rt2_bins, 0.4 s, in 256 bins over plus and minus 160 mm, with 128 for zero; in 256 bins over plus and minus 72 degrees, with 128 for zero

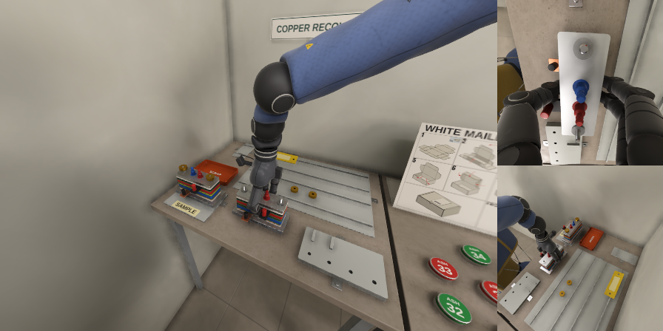R 537 12 57, 0 1 -100, 93 -37 0, 50, tips 0 -37 176, 15 36 178, -15 36 178. Base. Head 7 34. Camera 143 7 470, 82 10 -56, 12 -99 0

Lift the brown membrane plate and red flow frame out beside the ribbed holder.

0 127 128 147 128 128 128 195 128 128 128 128 128 128 128 128 128 128 128 128 128 128
